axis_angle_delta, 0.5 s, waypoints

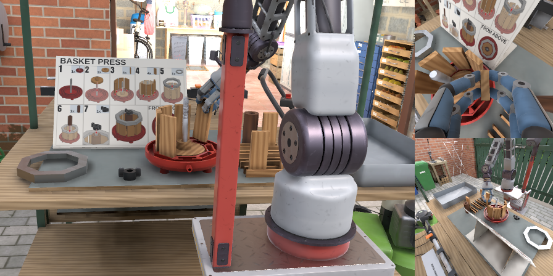R 780 136 182, 45 45 -77, 71 -70 0, 7, tips 18 -10 146, 18 13 146, -18 13 146, -18 -10 146. Base. Camera -410 334 472, 94 -16 -31, -16 -99 5

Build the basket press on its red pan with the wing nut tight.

position: 0.0 0.2 -0.7; rotation: -0.27 -0.96 -0.03 1.0; gripper: 0.0; thumb: 0.0 2.8 -1.7; index: 0.0 -4.0 -2.8; middle: 0.0 -3.9 -2.6; ring: 0.0 4.0 -2.8
base: 0.0 0.0 0.0
